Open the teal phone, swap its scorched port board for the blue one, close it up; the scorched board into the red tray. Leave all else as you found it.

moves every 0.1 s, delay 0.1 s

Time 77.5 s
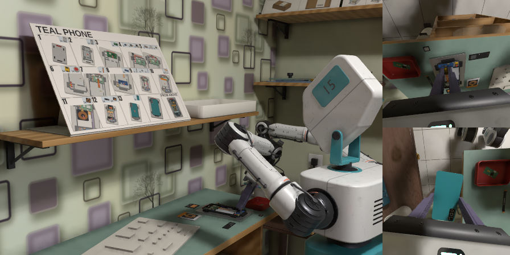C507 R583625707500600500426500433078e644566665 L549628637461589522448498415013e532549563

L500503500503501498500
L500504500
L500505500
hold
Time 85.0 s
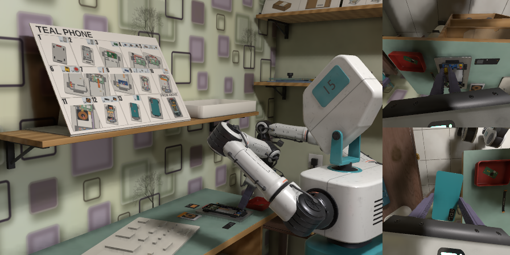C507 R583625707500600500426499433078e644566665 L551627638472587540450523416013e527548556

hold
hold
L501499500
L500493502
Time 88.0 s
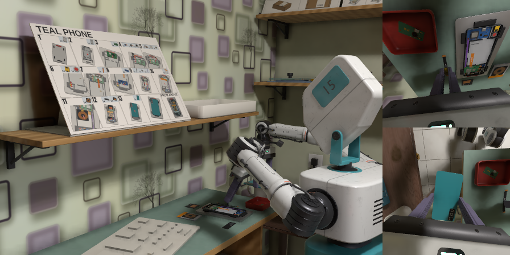C507 R583625707500600499426500433078e644566665 L540630667462590523449500414013e543563580

L497486479
L495487469
L494489462e479478471
L494493459
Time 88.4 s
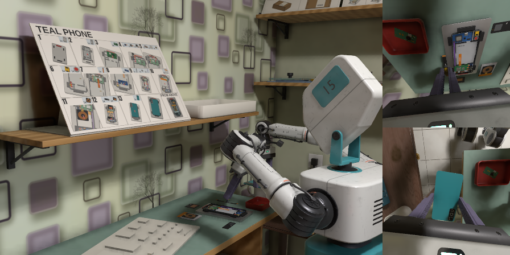C507 R583625707500600499426499433078e644566665 L538624657462589524449501414013e538556573

L494497460499499500500
L495502467
L496504476
L498506488
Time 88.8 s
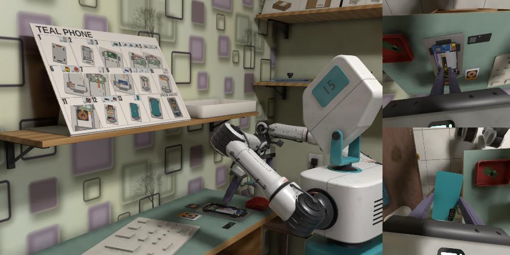C507 R583625707500600499426499433078e644566665 L536624641462589523449501414013e529550561

L499506496
L500505500
hold
L500500500
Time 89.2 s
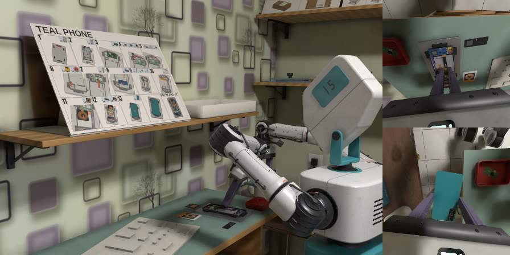C507 R583625707500600500426500433078e644566665 L536626640462590522449500414013e528550559

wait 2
L501504500
L501507499
L501509499
L501508500
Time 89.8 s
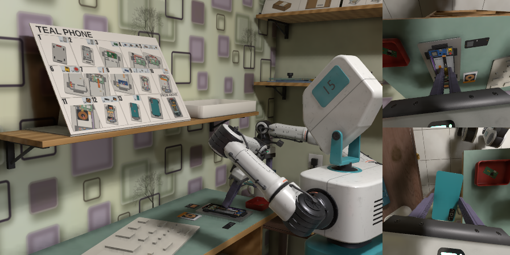C507 R583625707500600500426500433078e644566665 L536627639462590523450500414013e528550559

hold
hold
hold
hold
L500497500
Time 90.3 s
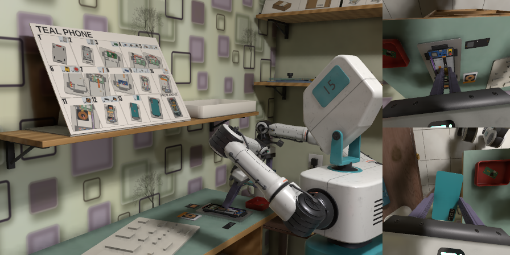C507 R583625707500600500426500433078e644566665 L536627639461589523450500414013e528550560

L500489500
L500491500
L500500500
hold
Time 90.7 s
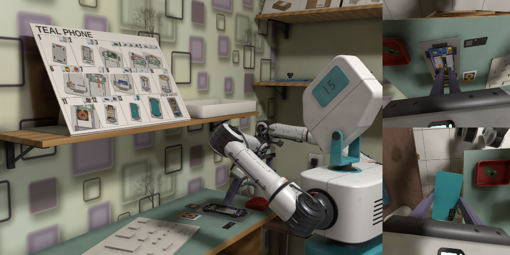C507 R583625707500600500426500433078e644566665 L536625639462590522449500414013e528550559

hold
hold
hold
hold
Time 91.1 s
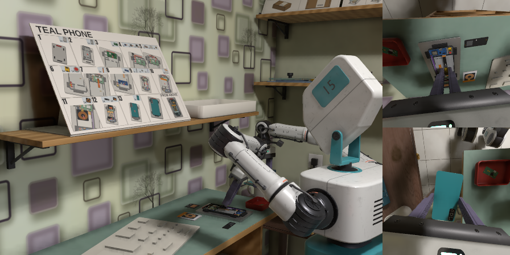C507 R583625707500600500426500433078e644566665 L536626639462590522449500414013e528550559

L500504499
L500508499500501500500
L500509500
L501507500
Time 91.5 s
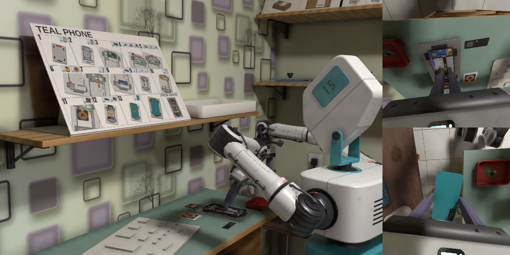C507 R583625707500600500426500433078e644566665 L536628639462590523449500414013e527550559

L501505500
hold
hold
L501504499503500506500
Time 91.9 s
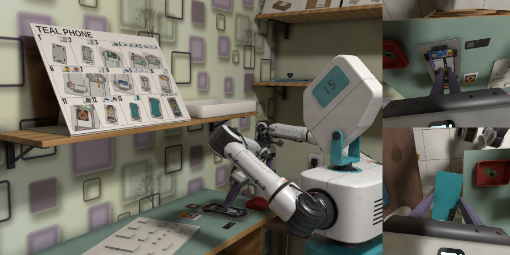C507 R583625707500600500426500433078e644566665 L536628639461589523449500414013e527551559

L502504498507500512500e514488503
L503504498509500515500
L503503498508500513500
L502498499505500507500
